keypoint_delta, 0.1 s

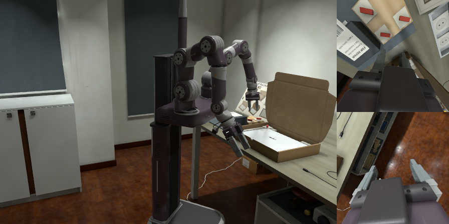R 340 502 1143, 48 82 -30, -53 -1 -85, 93. L 622 522 1925, 16 99 4, 91 -13 -40, 40. Base. Camera 662, 0 27 96, 100 -1 0

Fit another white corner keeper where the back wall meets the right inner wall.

R500500500 L494494529486506530476499485
